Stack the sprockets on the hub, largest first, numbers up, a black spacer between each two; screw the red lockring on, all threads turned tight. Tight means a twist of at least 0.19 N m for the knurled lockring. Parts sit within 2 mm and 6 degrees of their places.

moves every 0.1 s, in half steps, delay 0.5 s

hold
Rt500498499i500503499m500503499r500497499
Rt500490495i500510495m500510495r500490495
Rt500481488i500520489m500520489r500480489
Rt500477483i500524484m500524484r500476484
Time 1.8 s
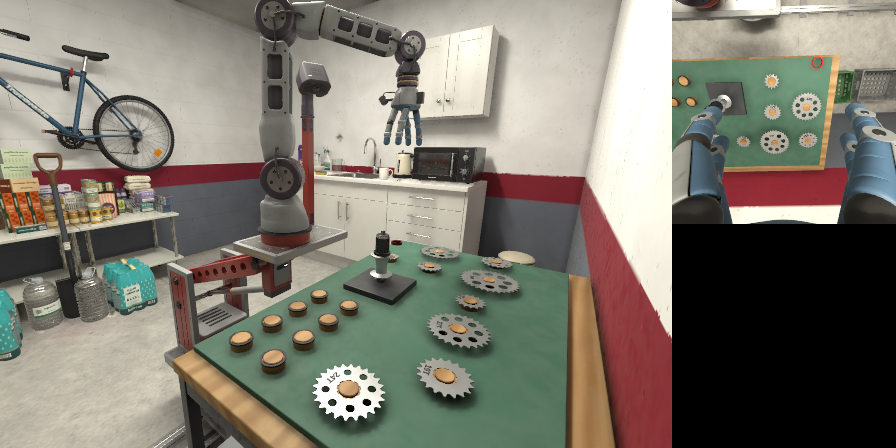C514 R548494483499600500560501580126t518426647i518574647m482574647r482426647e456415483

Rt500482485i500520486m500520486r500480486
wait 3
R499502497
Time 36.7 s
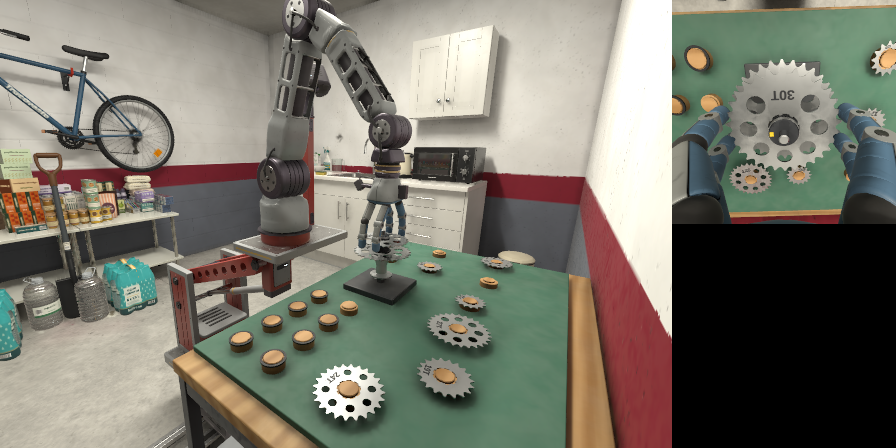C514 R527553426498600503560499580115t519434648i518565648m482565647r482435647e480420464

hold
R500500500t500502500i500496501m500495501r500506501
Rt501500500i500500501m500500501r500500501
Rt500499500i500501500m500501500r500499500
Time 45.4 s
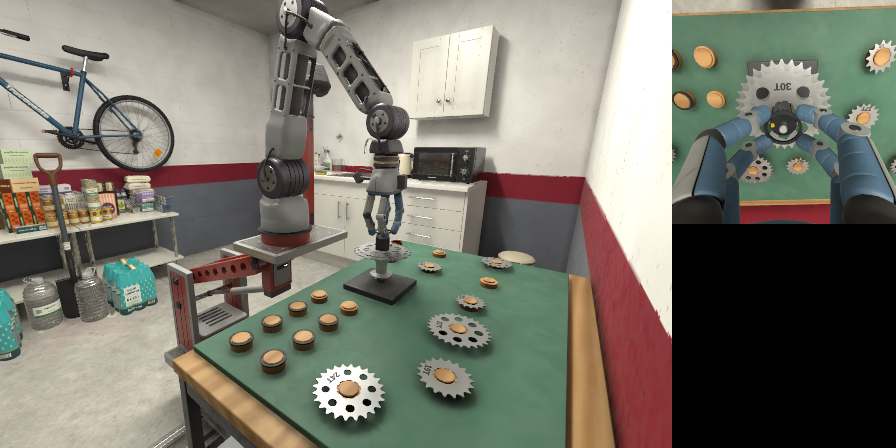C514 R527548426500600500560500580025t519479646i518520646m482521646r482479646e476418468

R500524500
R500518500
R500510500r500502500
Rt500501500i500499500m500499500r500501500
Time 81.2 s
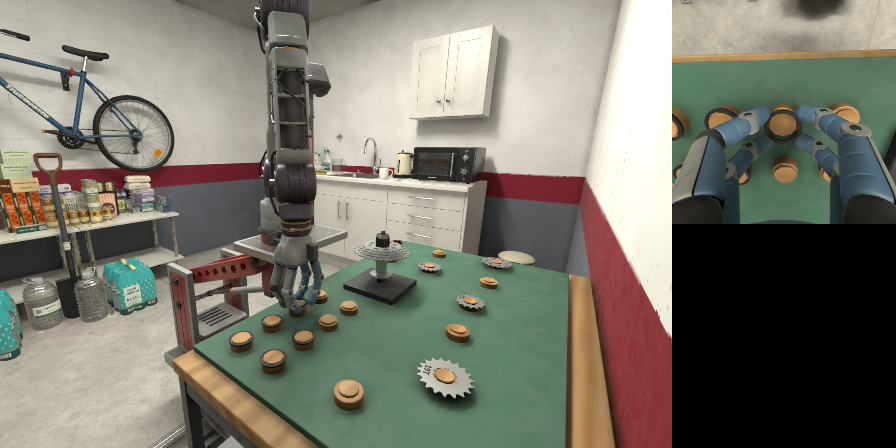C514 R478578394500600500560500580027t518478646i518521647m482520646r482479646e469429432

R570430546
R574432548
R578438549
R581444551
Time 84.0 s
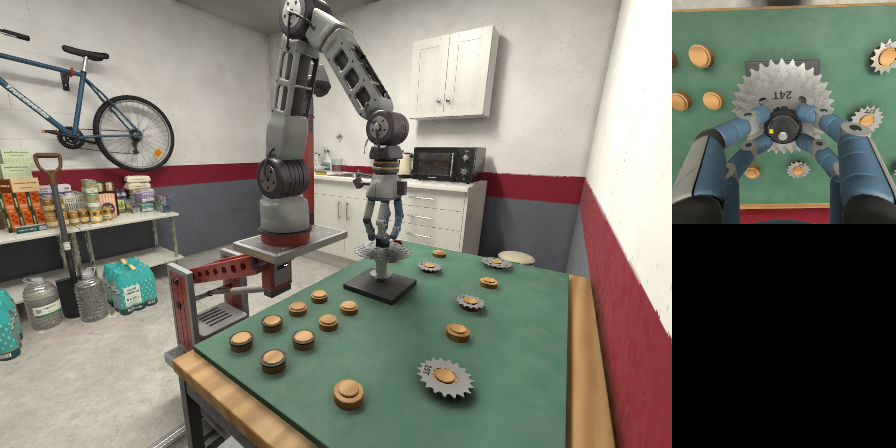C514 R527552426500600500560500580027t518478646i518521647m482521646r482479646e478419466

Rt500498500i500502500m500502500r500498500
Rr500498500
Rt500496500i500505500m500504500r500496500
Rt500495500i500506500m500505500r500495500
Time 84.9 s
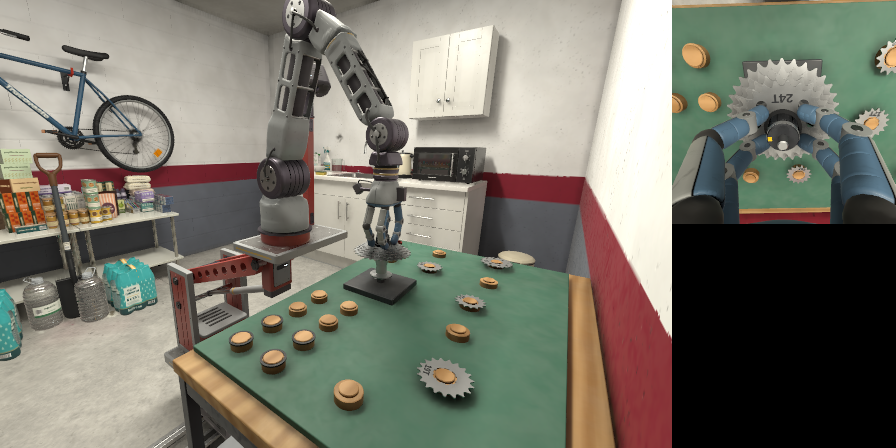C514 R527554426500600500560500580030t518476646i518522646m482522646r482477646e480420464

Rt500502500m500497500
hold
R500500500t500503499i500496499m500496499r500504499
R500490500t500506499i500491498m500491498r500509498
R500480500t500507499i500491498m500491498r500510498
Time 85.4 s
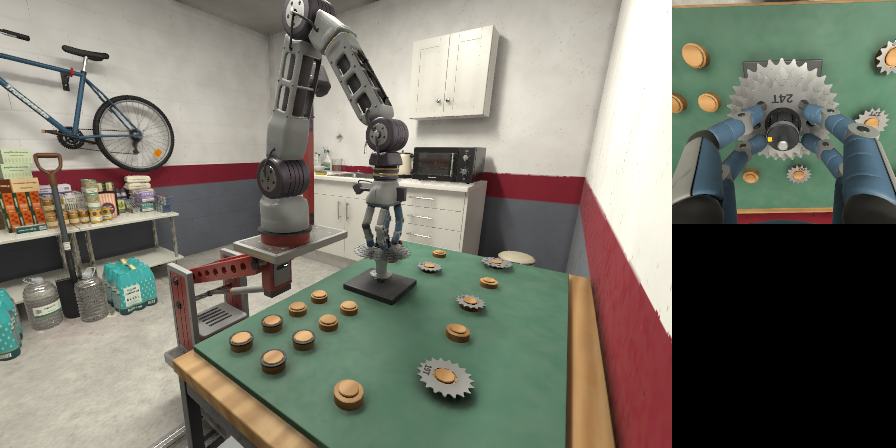C514 R527554426500600500560500580040t518472646i518528646m482528646r482472646e480420464

R503466502t500497500i500501500m500502500r500499500
R510458503t500480502i500521503m500521503r500479503
R527450509t500470501i500533502m500533502r500467502
R547452519t500475500i500529501m500529501r500471501
R573462530500498500500
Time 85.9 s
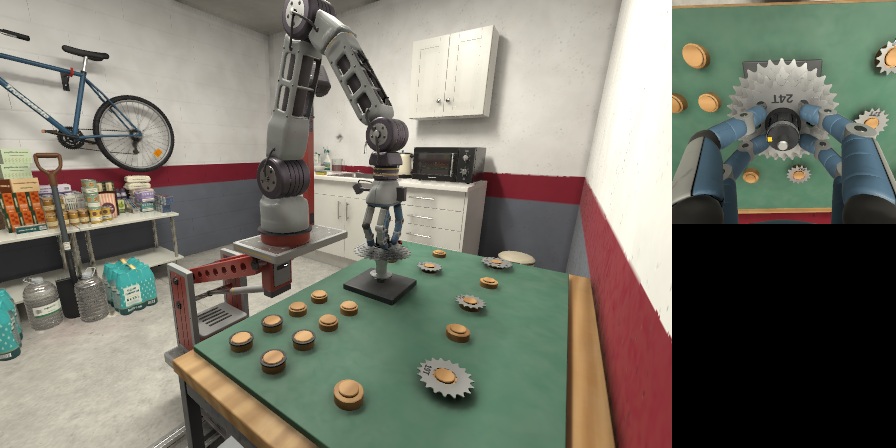C514 R527553426500600500560500580028t518477646i518521645m482521645r482479645e479419465

R591478535500494500500t500495500
R602496540502492501500
R605508542503490499500
R605516542501486498500
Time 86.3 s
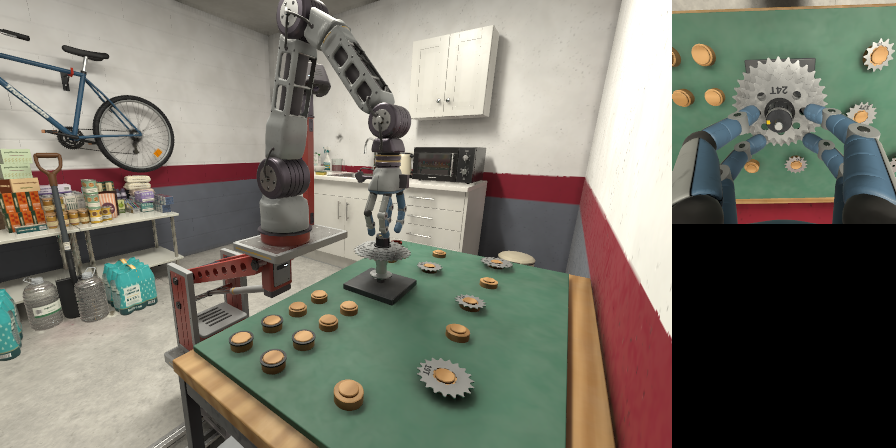C514 R529546427500600500560500580058t518461647i518535647m482535647r482465647e476418469

R604522541501484498500
R604528541501482498500
R602532540501482498500
R602536540500482500500
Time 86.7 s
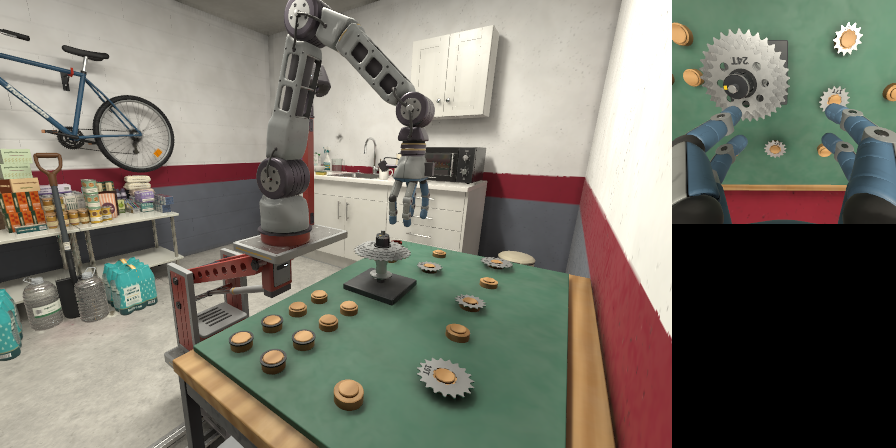C514 R546541434499600500557501582089t518447647i518552647m482552647r482448647e482419469

R600538539500482500500
R599542540501482498500
R598542539499482497500
R597546537499484497500
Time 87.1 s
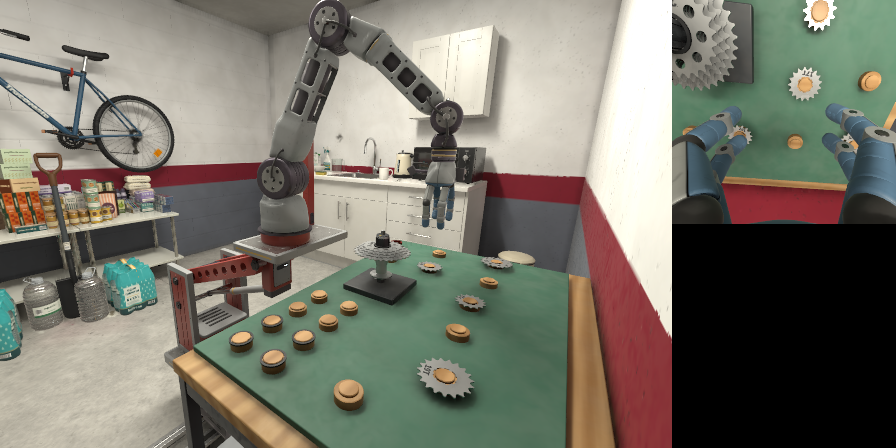C514 R568545442500600500548500588089t518447647i518552647m482552647r482448647e498425468

R594548537501488498500
R589550534501492498500
R581550532501494498500
R566546525
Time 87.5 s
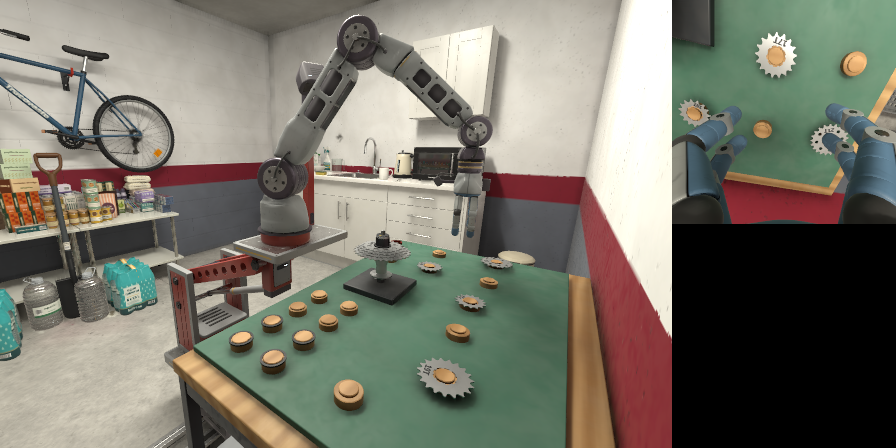C514 R588552450499600500537500593089t518447647i518552647m482552647r482448647e515434468

R550540521
R534532513
R521526508
R508516502
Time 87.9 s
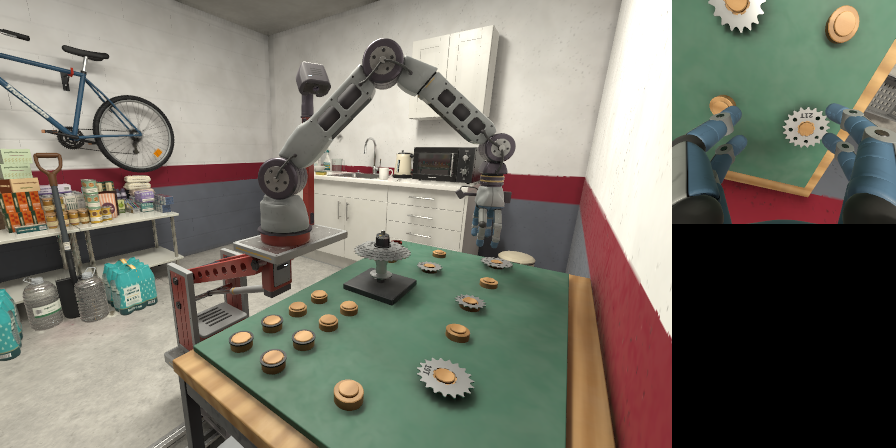C514 R607562458499600500528500596089t518447647i518552647m482552647r482448647e531446470

R502506501
hold
hold
R502510501
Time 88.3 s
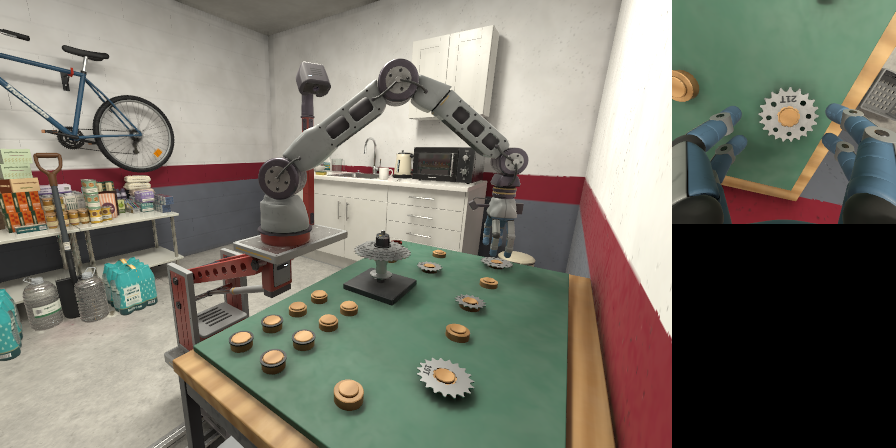C514 R619570462500600500526500596089t518447647i518552647m482552647r482448647e540456472

R503522502500498500500
R503534502
R503534502
R503532502498500499500
R502524501
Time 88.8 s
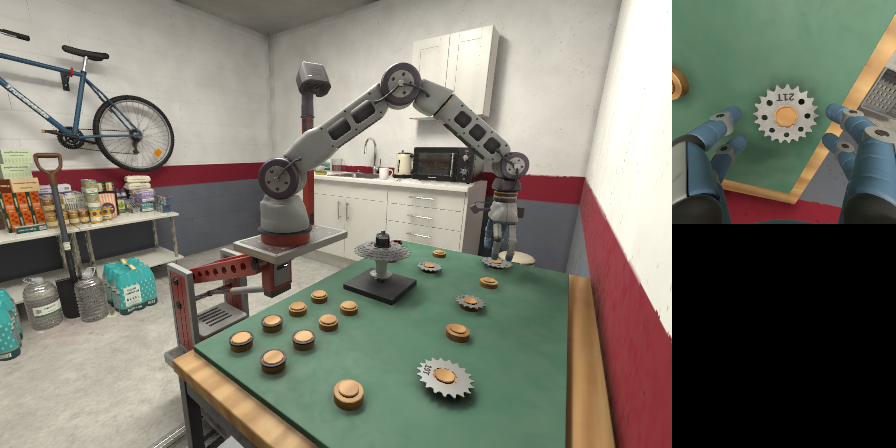C514 R620572462500600501527499596089t518447647i518552647m482552647r482448647e542458472

R500514500
hold
hold
Rt500504500i500498500m500499500r500501500
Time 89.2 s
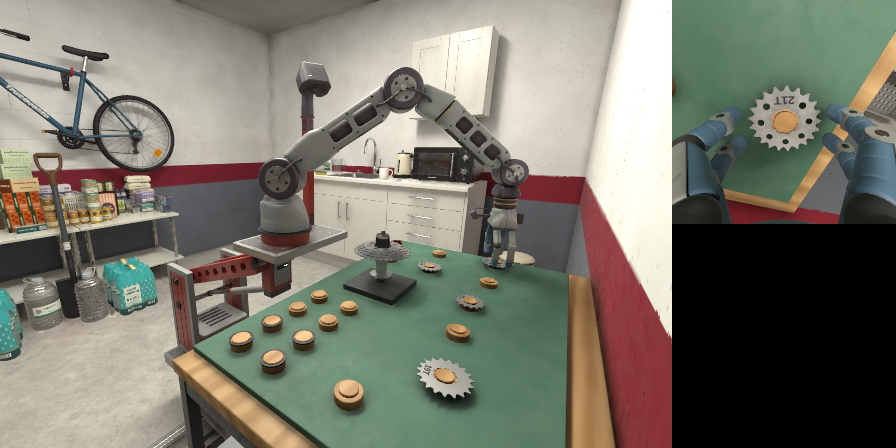C514 R621579463500600500526500597089t518447647i518552647m482552647r482448647e545462472

Rt500507500i500495500m500496500r500505500
hold
Rt500503500i500495500m500495500r500505500
Rt500498500i500495500m500495500r500505500
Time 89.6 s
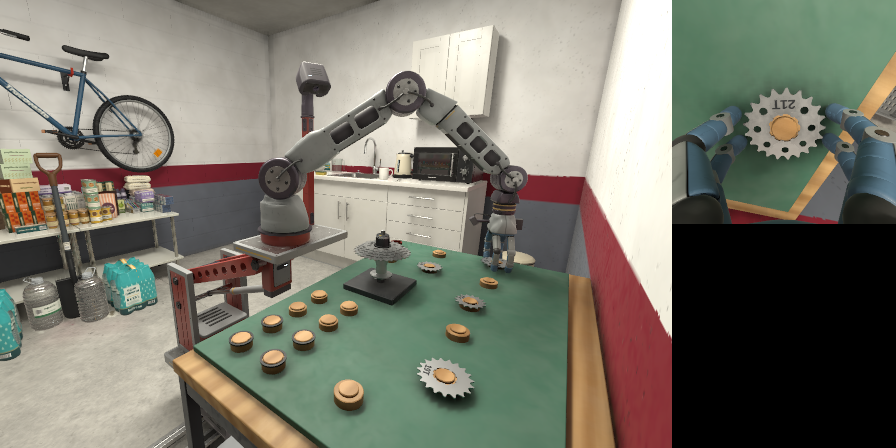C514 R621581463500600500526500597089t518447647i518552647m482552647r482448647e545463472

Rt500496500i500499500
Rt500499500i500497500m500497500
Rt500501500i500497500
hold
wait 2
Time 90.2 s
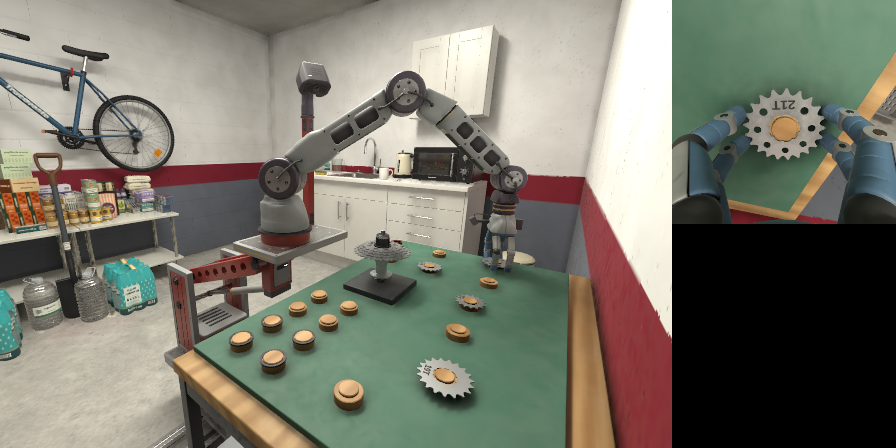C514 R621581463500600500526500597080t518452647i518548647m482548647r482453647e545463472

hold
R500490500
R498480499
R496470500
R490466497
R476458490
R457454482
R438448475500502500500
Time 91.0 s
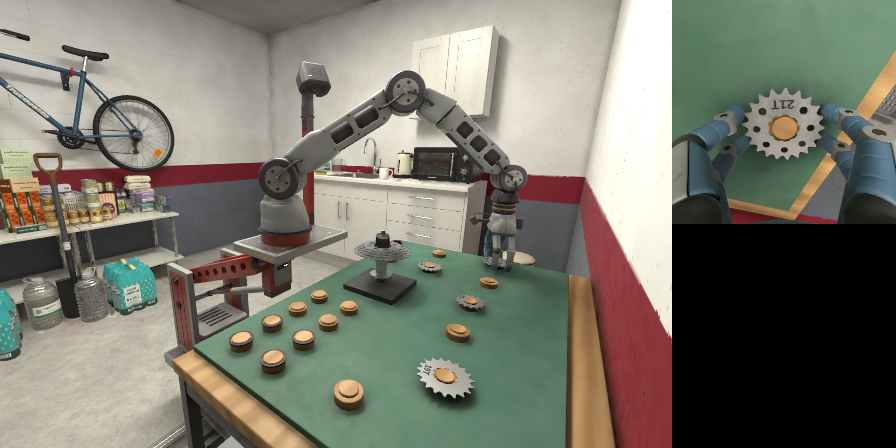C514 R621580463500600500526500597080t518451647i518547646m482547647r482453647e545463472

R425446469500504500500
R416444466499508502500
R408448464501510503500
R406450463501514503500
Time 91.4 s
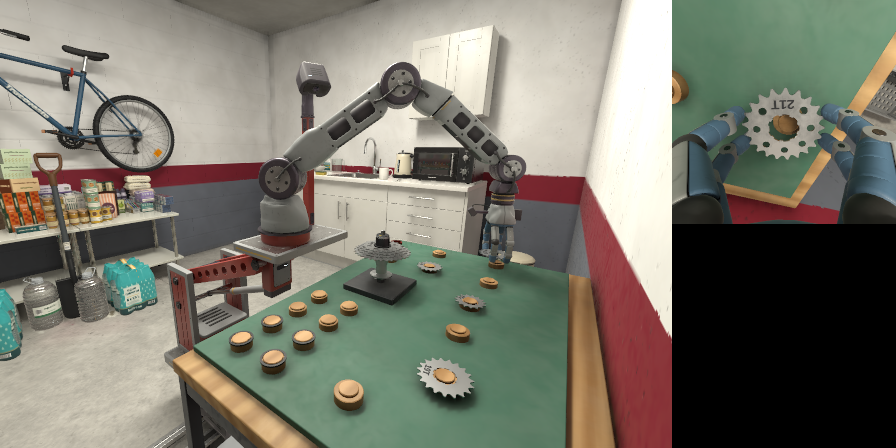C514 R617573462501600500526500597080t518451647i518547646m482547647r482453647e541458472

R402452461500516500500
R402456461500518500500
R401458460499518502500
R401462460499518502500
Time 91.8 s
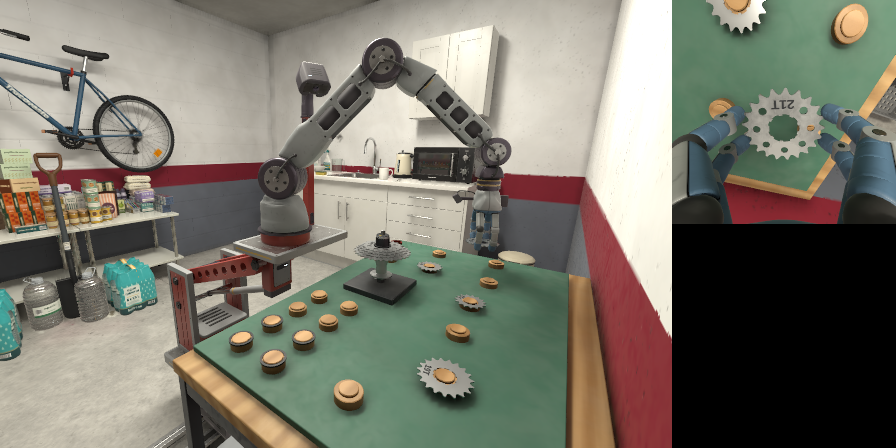C514 R601562455501600500529500596080t518451647i518547646m482547647r482453647e529444470

R400464461499520502500
R398468460500520500500
R399472459499518502500
R397476457501514503500
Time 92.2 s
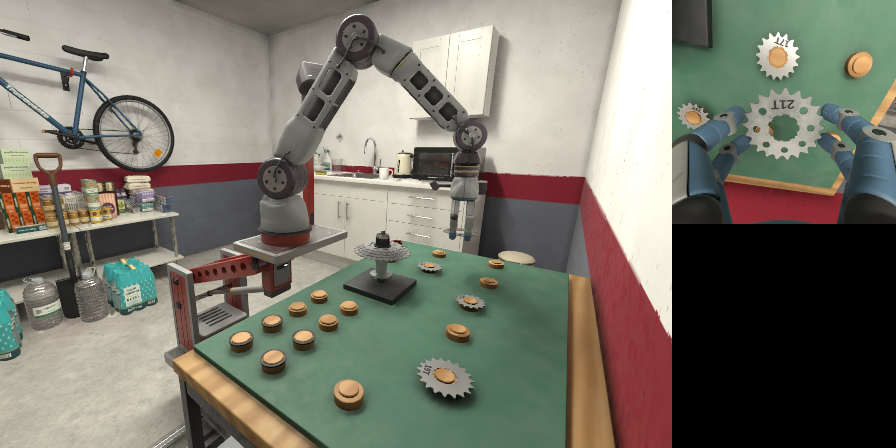C514 R581553447501600500540500592080t518451647i518547646m482547647r482453647e513432468

R396482459501512503500
R400490461500510500500
R408498464499508502500
R422506467499504502500
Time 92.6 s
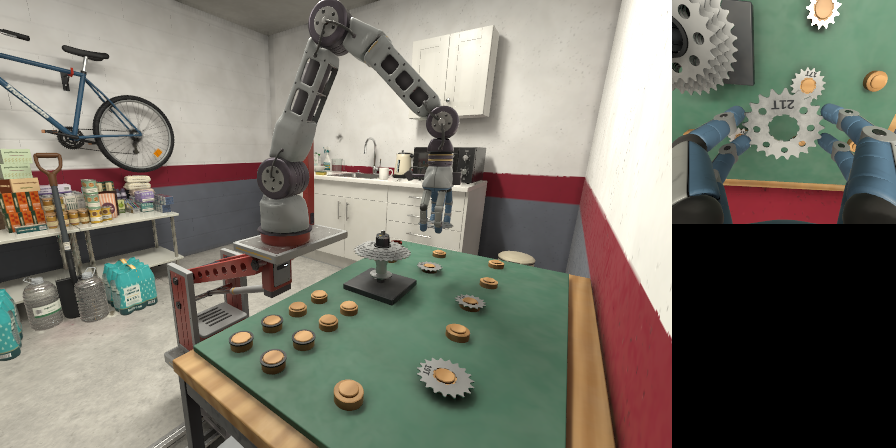C514 R561546439501600500552500585080t518451647i518547646m482547647r482453647e496424468

R436510474
R455512482
R468510488
R484506493
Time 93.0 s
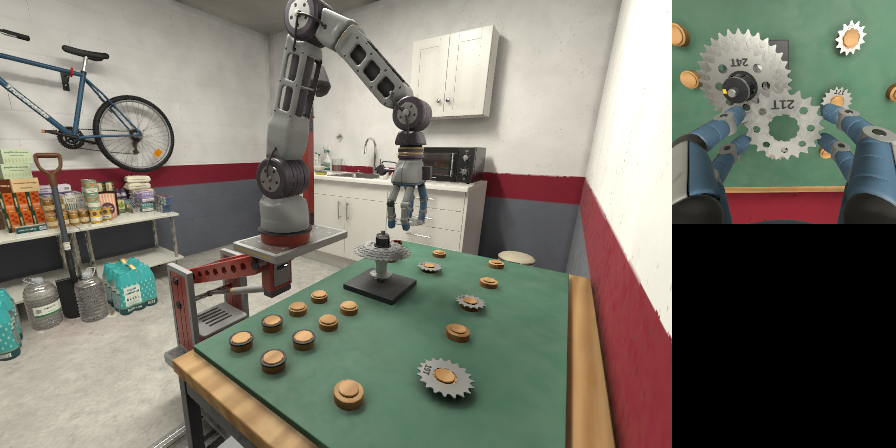C514 R538543431501600500560500580080t518451647i518547646m482547647r482453647e478418469

hold
hold
hold
R500508500
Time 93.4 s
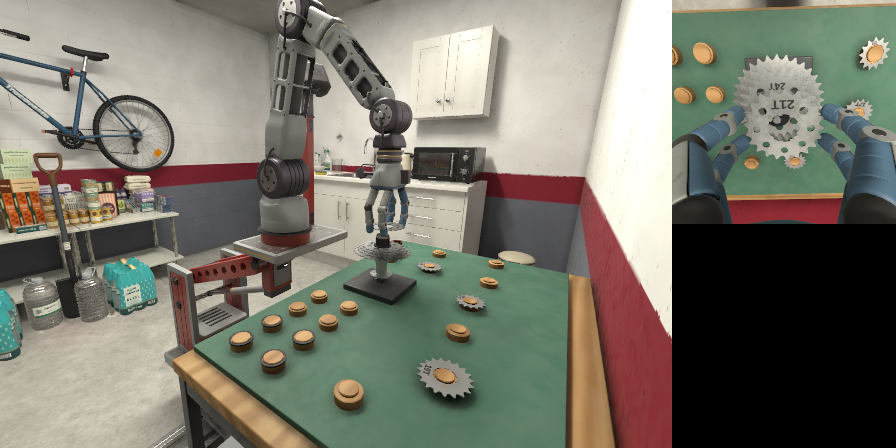C514 R528545427501600500560500580080t518451647i518547646m482547647r482453647e475418469

R499518502500502500500
R499522502
R500518500
R500516500
R500518500
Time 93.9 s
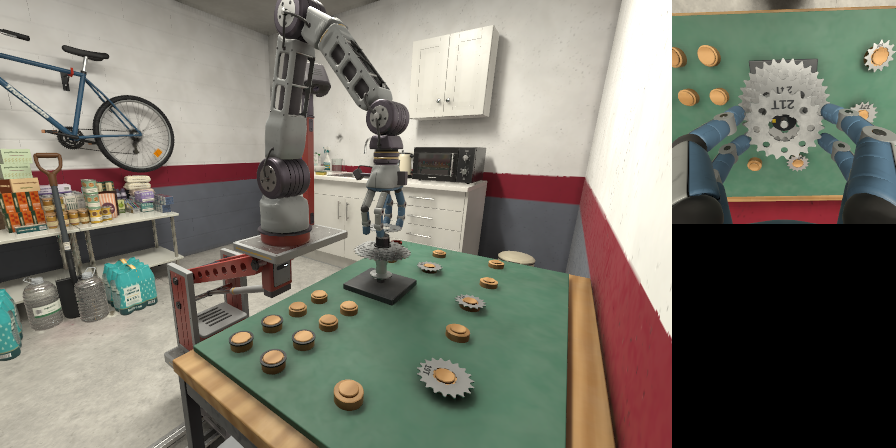C514 R527545426500600500560500580080t518451647i518547646m482547647r482453647e474418469

R500520500
R500522500
R500518500
R500512500
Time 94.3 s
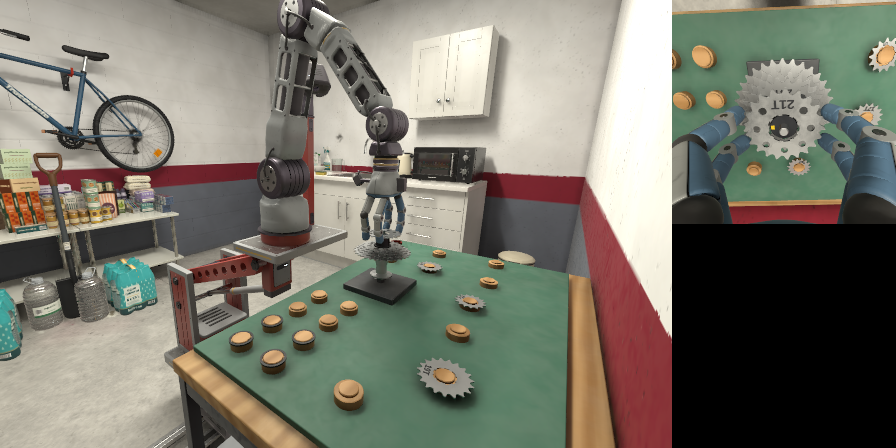C514 R527549426500600500561500580080t518451647i518547646m482547647r482453647e476418467

hold
hold
hold
R500500500r500503500
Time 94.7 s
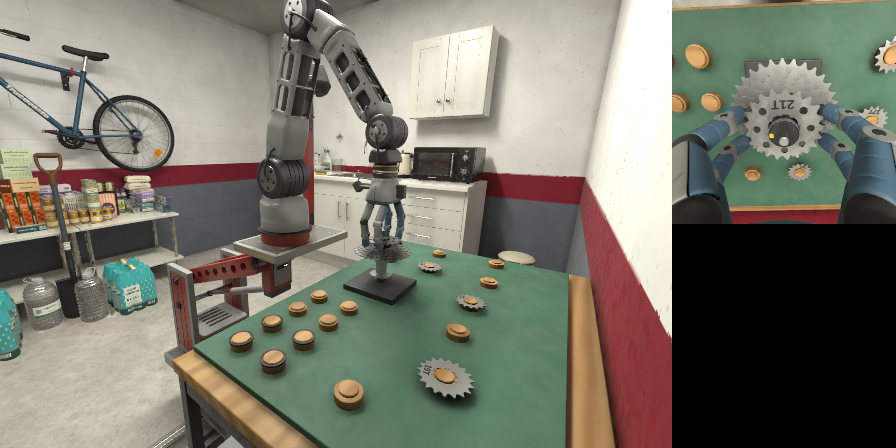C514 R527554426500600500561500580080t518451647i518547646m482547647r482453647e479419465

Rt500499500i500501500m500501500r500500501
Rt500498500i500503500m500504500r500497500
Rt500497500i500504500m500505500r500496500
Ri500504500
hold
Ri500501500
hold
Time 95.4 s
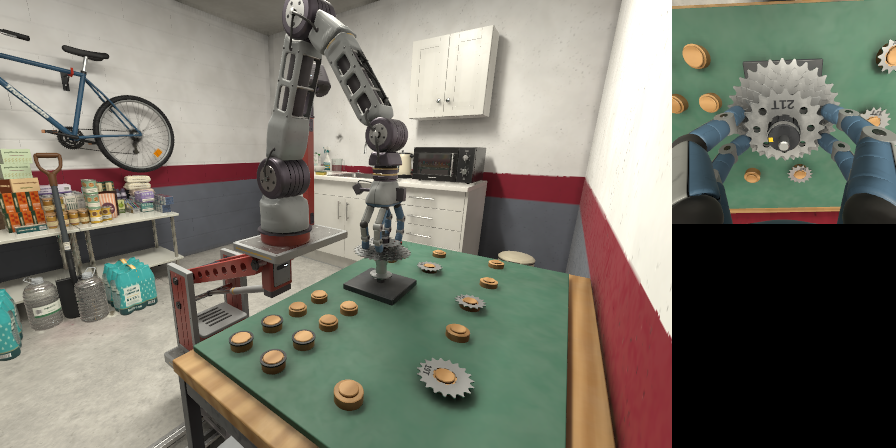C514 R527555426500600500561500580081t518451647i518548647m482548647r482452647e480420464

R500494500
R500486500
R500474500
R498464496
R489458484t500504500i500496500m500497500r500503500
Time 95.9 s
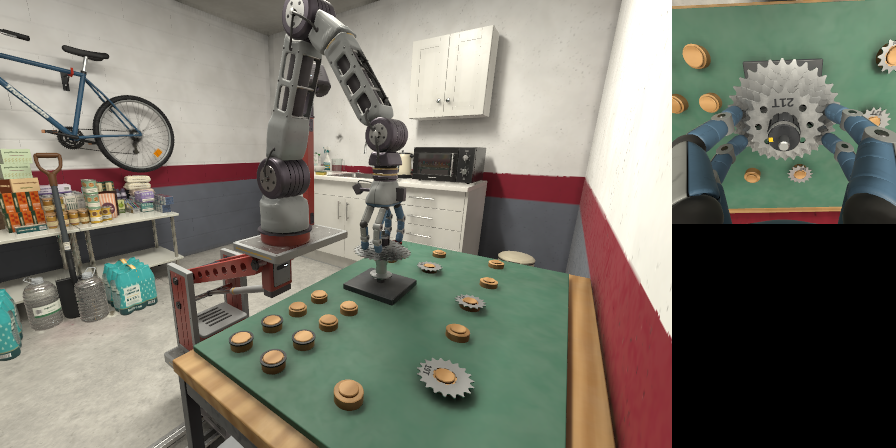C514 R527555426500600500561500580087t518448647i518552647m482552647r482449647e480420464

R477458465t500508500i500493500m500493500r500507500
R463468445t500511500i500490500m500490500r500510500
R450482428t500509500i500489500m500489500r500511500
R441500416t500506500i500488500m500488500r500511500
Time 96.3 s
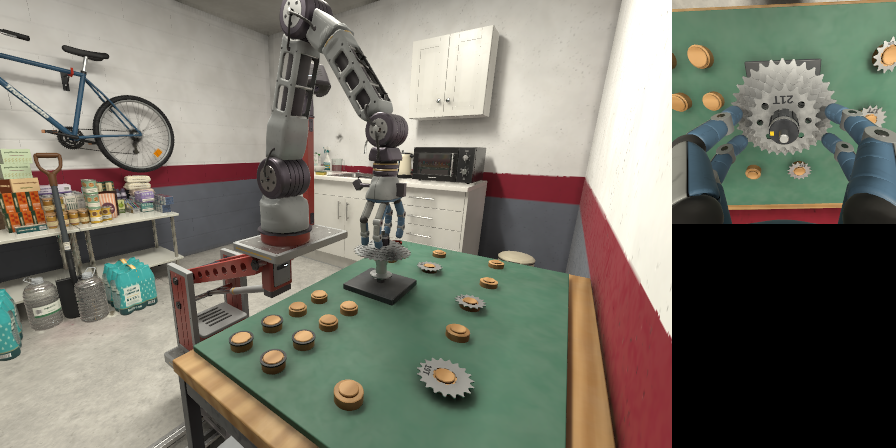C514 R527551426500600500561500580087t518448647i518552647m482552647r482449647e478419466

R436514413t500504500i500488500m500488500r500512500
R435524410t500505500i500488500m500488500r500512500
R437532411t500508500i500495500m500495500r500505500
R438538412t500510500i500495500m500495500r500505500
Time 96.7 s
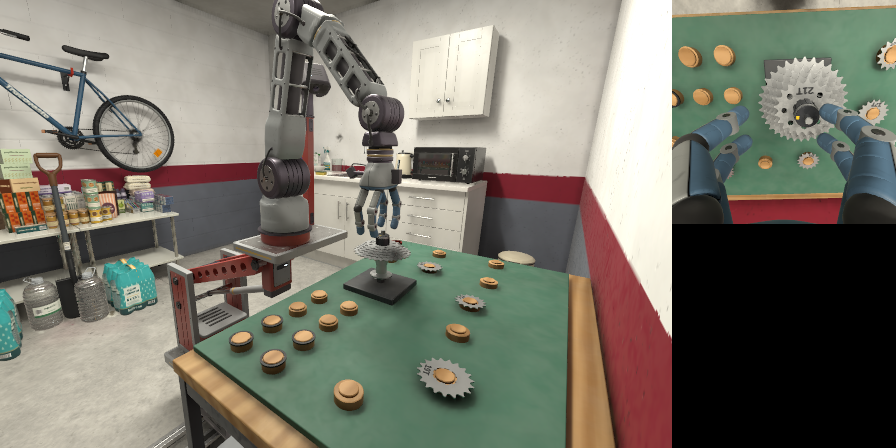C514 R521543418501600500561500580071t518457647i518544647m482545647r482456647e472418468

R439540415t500505500m500497500
R438544417499498502500i500499500m500498500
R441550419t500506498i500490498m500490498r500510498
R446554423499500502500t500502500i500499500m500499500r500501500
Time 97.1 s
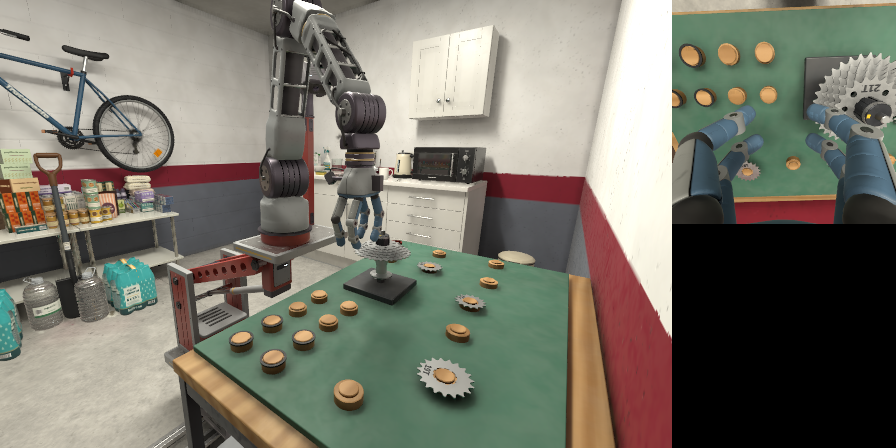C514 R507547398501600500561499580049t518465647i518530647m482530647r482470647e472420457

R450554431
R459552440
R467548454
R478542471
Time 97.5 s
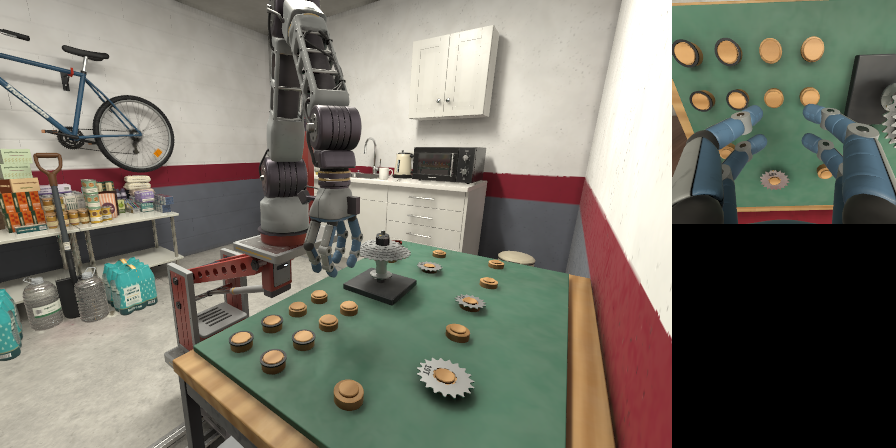C514 R496555383501600501560499580042t518470647i518528647m482528647r482472647e472423445

R487534483
R493522491
R498510496
hold
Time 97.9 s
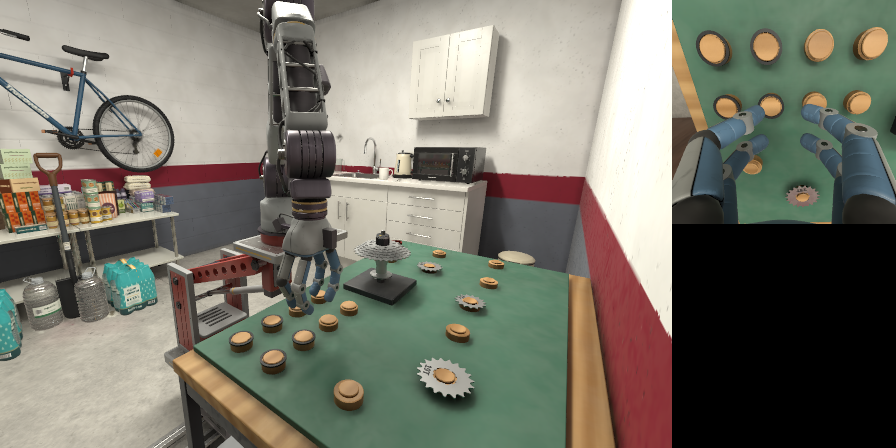C514 R487566370500600501560499580038t518472647i518526647m482527647r482473647e471431430

hold
hold
R502510501
R501520503
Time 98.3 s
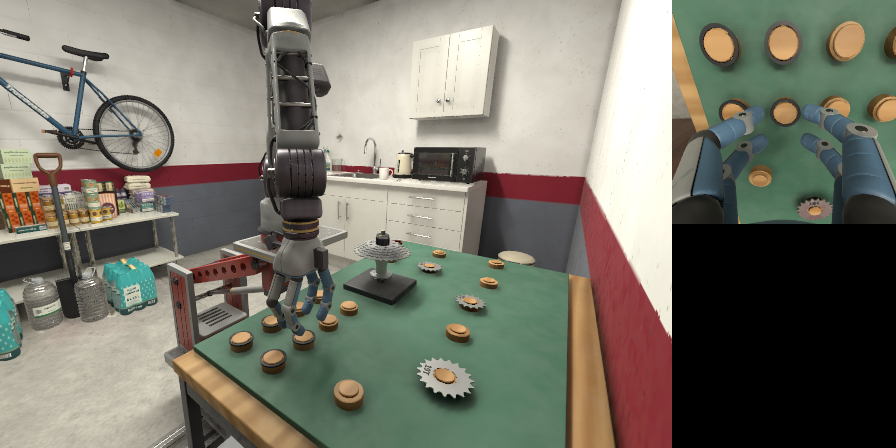C514 R484572366500600500560500580039t518472647i518527647m482527647r482473647e471435423

R501532505
R500536504
R501534503
R500524500
R500514500
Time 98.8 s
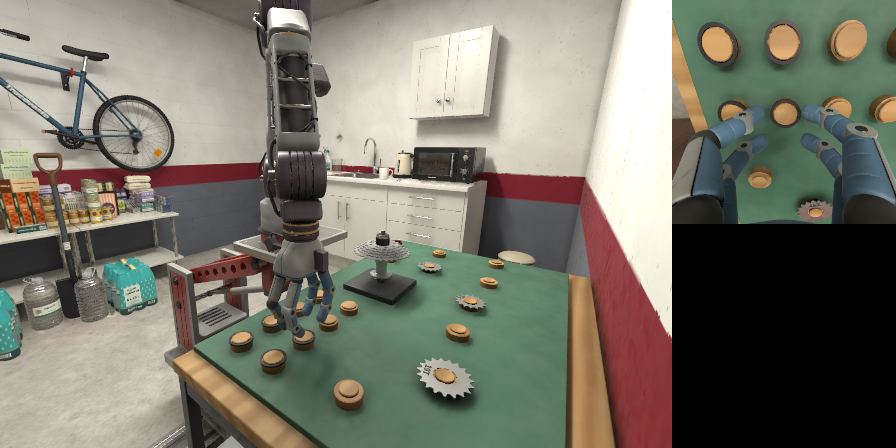C514 R484573366500600500560500580039t518472647i518527647m482527647r482473647e471435422

hold
hold
Rt500502500i500498500m500498500r500502500
Rt500506500i500495500m500495500r500505500
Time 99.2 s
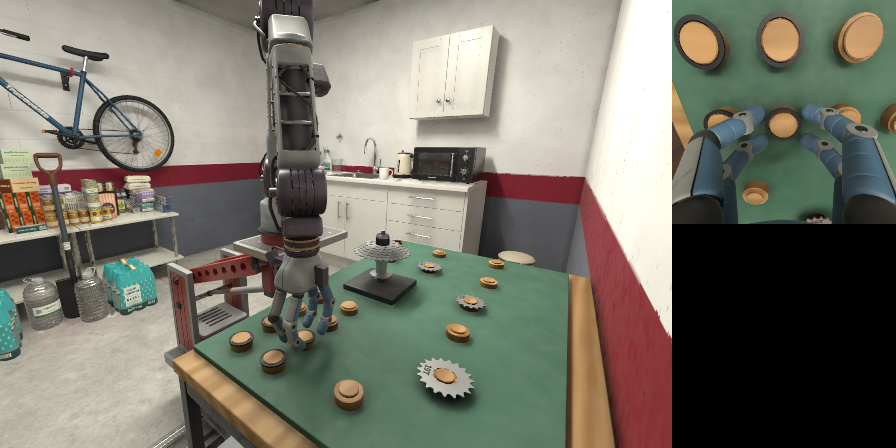C514 R484580367500600500560500580039t518472647i518527647m482527647r482473647e472439418

hold
Rt500506500i500495500m500495500r500505500
Rt500502500i500498500m500498500r500502500
Rt500502499i500497499m500497499r500503499
Rt500503499i500497499m500496499r500504499
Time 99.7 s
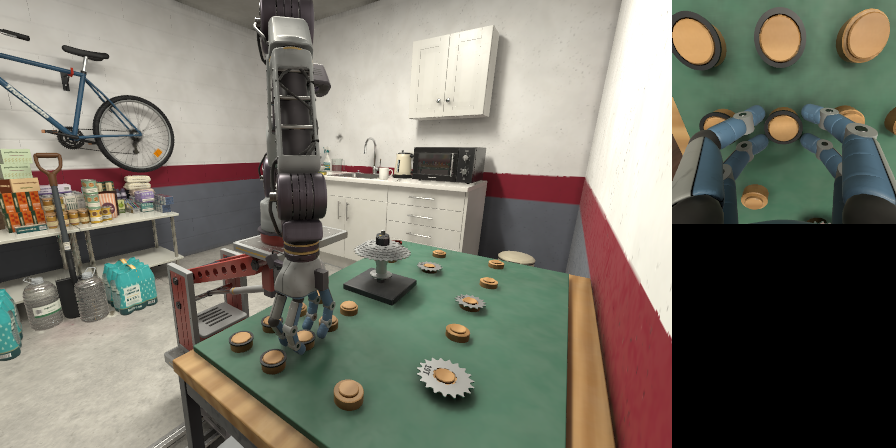C514 R484581367500600500560500580037t518473647i518526647m482526647r482474647e472440417

hold
hold
R500490500
R502480501
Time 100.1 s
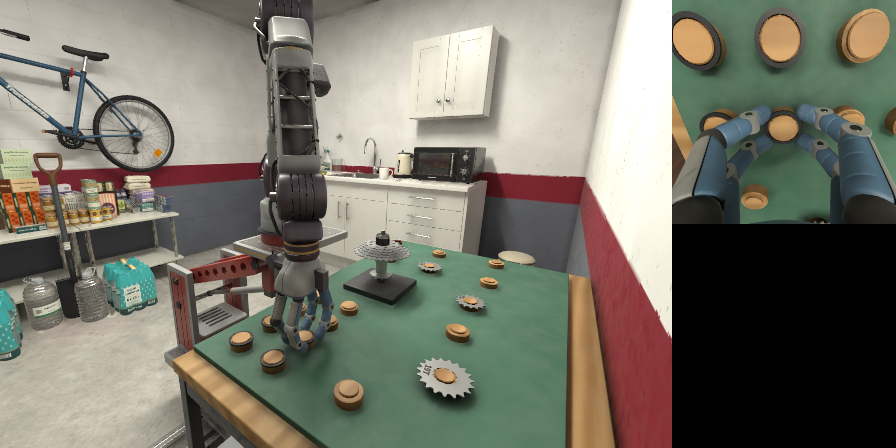C514 R484581367500600500560500580026t518479647i518521646m482521647r482479647e472440417

R503472502t500501500
R507470509
R514462520
R524456533
R535450547
R542446558
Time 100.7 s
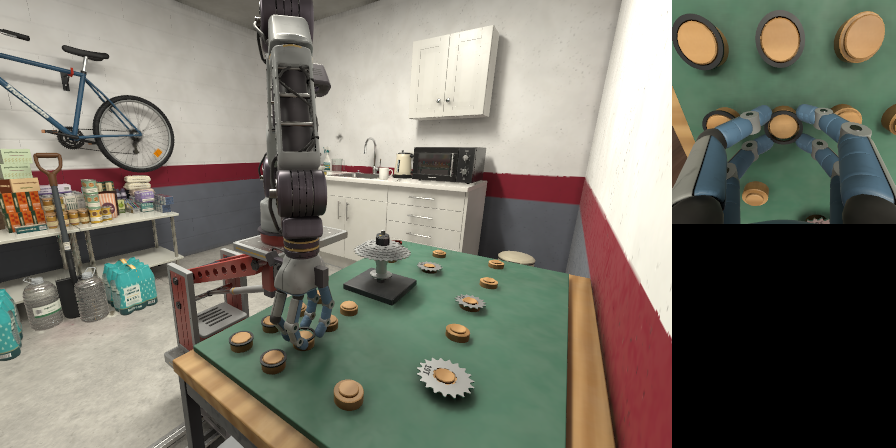C514 R484579367500600500560500580025t518480646i518521646m482521646r482480646e472438418

R550442569
R553442576
R556444578
R558448579
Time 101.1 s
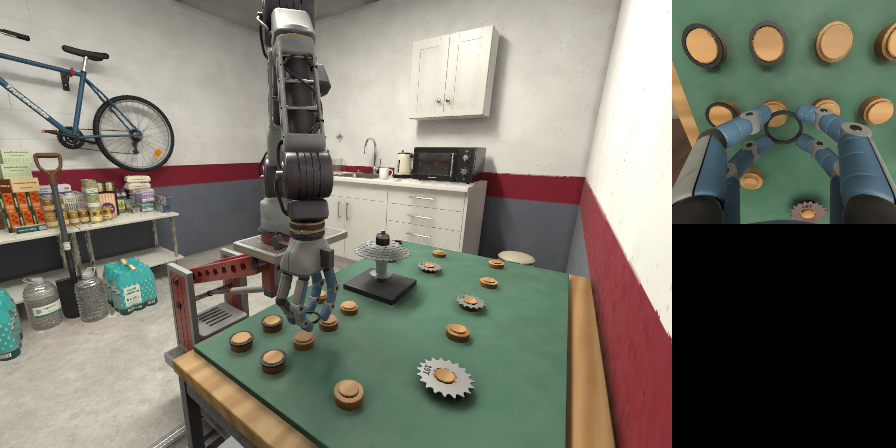C514 R487571371500600500560500580025t518480647i518521646m482521646r482480646e473434425

R560452580
R560456582
R562460583
R561464585
